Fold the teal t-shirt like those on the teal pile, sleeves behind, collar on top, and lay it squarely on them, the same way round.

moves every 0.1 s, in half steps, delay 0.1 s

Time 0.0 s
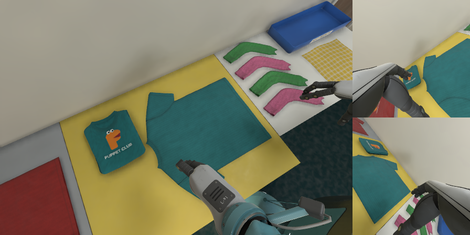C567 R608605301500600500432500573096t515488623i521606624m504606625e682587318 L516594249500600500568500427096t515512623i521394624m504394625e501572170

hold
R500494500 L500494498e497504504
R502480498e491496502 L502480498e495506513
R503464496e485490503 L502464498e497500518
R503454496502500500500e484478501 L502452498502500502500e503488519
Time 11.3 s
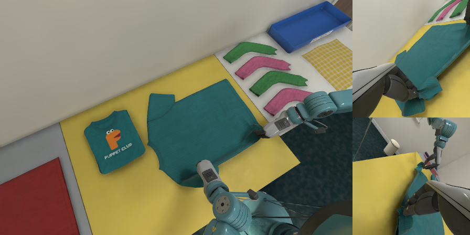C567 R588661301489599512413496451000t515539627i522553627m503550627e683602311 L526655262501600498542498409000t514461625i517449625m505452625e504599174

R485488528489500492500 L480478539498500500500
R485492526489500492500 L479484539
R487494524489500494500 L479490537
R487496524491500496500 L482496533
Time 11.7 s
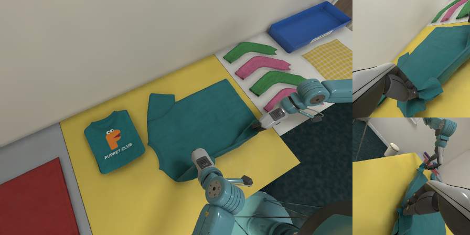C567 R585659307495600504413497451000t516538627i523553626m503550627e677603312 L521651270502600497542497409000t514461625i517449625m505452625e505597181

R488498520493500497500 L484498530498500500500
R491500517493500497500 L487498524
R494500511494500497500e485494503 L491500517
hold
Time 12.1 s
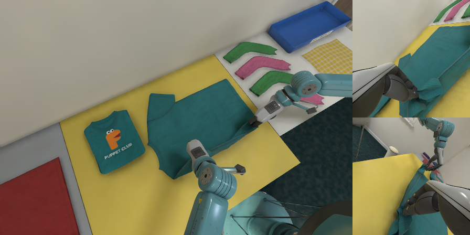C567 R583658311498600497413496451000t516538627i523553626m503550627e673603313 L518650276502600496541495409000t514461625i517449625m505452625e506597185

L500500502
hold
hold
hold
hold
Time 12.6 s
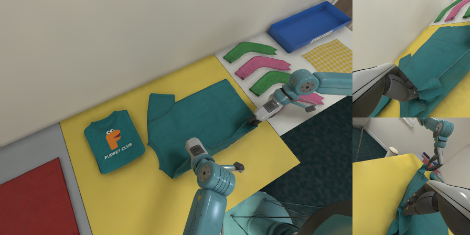C567 R583658311498600497413497451000t516538627i523553626m503550627e673602313 L518650276502600496541496409000t514461625i517449625m505452625e506597185

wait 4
R497498507498500500500 L494500511
R493498515496500497500 L488500522
R488500518493500497500 L485502528
R488504520493500495500 L485506528498500498500
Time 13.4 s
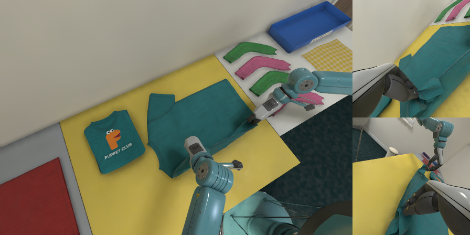C567 R582658312499600495413497451000t516538627i523553626m503550627e670603313 L516650279502600496541496409000t514461625i517449625m505452625e508597188

R488506522493500495500 L484512532
R487508524491500494500 L482516533
R487512524489500494500 L482522533498500500500
R488516522489500494500 L482526533e518502534
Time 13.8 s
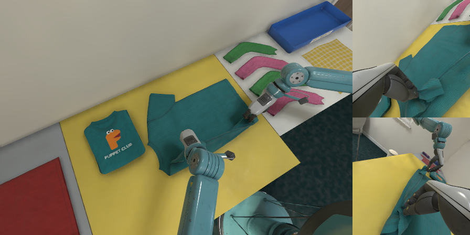C567 R579660317503599488413497451000t516538627i523553626m503550627e663604313 L513653286503600495541494409000t514462625i517449625m505452625e511598194

R490518522489498494500 L484530532
R490520521489498494500 L484532530500500500500
R488520518491500494500t500519494i497488496 L485534526
R491520517491500494500t500518495 L488534522498500500500
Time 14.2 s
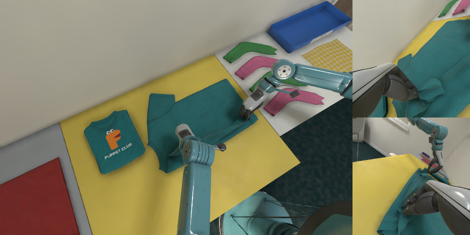C567 R577664321508597479413497451000t516538627i522553626m503550627e653606312 L509660293504600494541493409000t514462625i517449625m505452625e516600201

R493518513491500494500i498488496 L490532519
R494518511493500495500 L493530515
R495516507495500495500 L494526511
R497512506494500497500 L495520507
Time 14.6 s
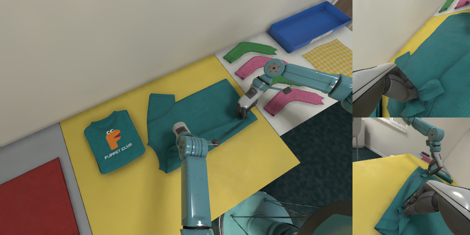C567 R576668324512596473413497451000t515538627i522553626m503550627e644607310 L507667296504600493541492409000t514462625i517449625m505452625e520602206

R500508502 L497512504
hold
hold
hold
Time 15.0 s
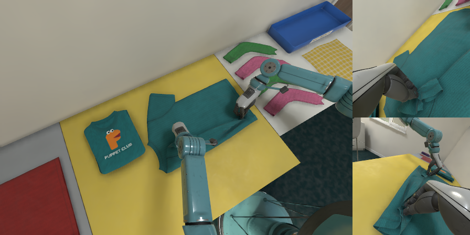C567 R576668324512595472413497451000t515538627i522553626m503550627e642607309 L507668297504600493541492409000t514462625i517449625m505452625e521603207

R502500498
R505500493 L500500498
R508500489
R510500488 L501500496
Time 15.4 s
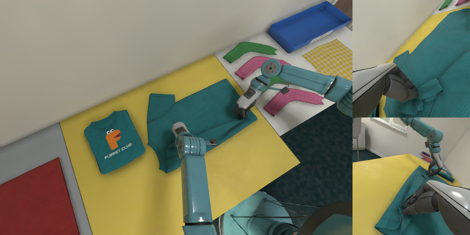C567 R577668322512595472413497451000t515538627i522553626m503550627e645608310 L507668296504600493541492409000t514462625i517449625m505452625e521603207

R509498485 L503500496
R509498485 L503500496
R508498487 L501500496498500500500
R508500489
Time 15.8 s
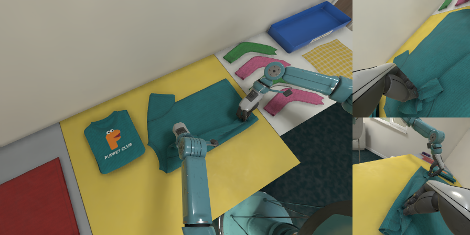C567 R579668319512595472413497451000t515538627i522553626m503550627e650608310 L507668295504600492541491409000t514462625i517449625m505452625e520603206

L500500500
hold
hold
R502500500i498489496 Lm500506497
R504500503t500509497i499496498m501501498 Lt503486494i503507497m499499498
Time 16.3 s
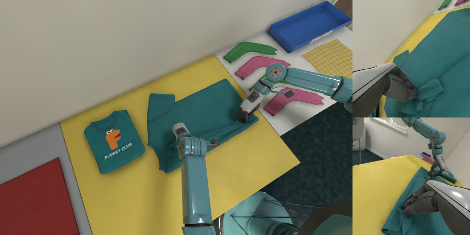C567 R579668319512595472413497451000t515538627i521553626m503550627e651609311 L507668295504600492541491409000t514462625i518449625m505452625e521603206

R506500503t500493499i500511501m501514499 L500500502t502504498i503492500m499486500
R506500503t500484498i500516499m501519500 Lt501517499i502479501m500481500
R506500503t500481498i500523499m501522500 L497500504t501520500i501477501m500478501
R505500505i500515497m500514499 L497500506t500516500i501482499
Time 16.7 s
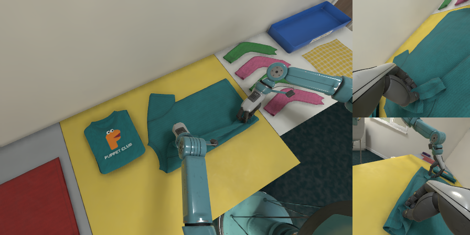C567 R580668320512595472413497451032t515523625i521570626m504571626e652608311 L507668296504600492541491409032t515477624i521430627m504430625e521603207

R505500505t500493499m500506499 L497500507t500506500i501493499
R505500505i500502500 L497498507i500498499
R505498505 L497498507
R505498505 L495498507
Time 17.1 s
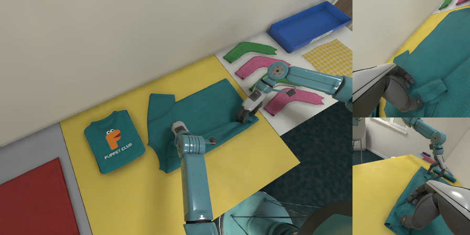C567 R581668321512595472413497451040t515519624i521574625m504574625e652608311 L506668297504600492541491409040t515481624i521426625m504426625e522603208

R505498507 L496498509
R505500507 L494498511
R503498507502500500500 L493496513502500500500
R501496506506500503500 L493494513504500503500
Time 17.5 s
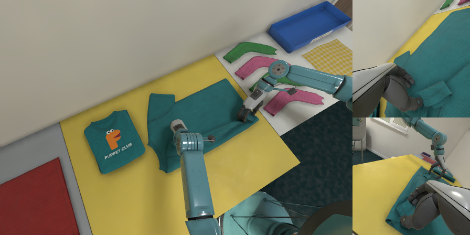C567 R582668322512596473413497451040t515519624i521574625m504574625e653608311 L505667300504600493541492409040t515480624i521426625m504426625e525602211

R498488510509500506500e515486507 L491488515506500503500
R498482512511500506500 L489482516507500503500
R495476513511500506500 L491478517509500504500
R496474511511502506500 L491476515507500503500
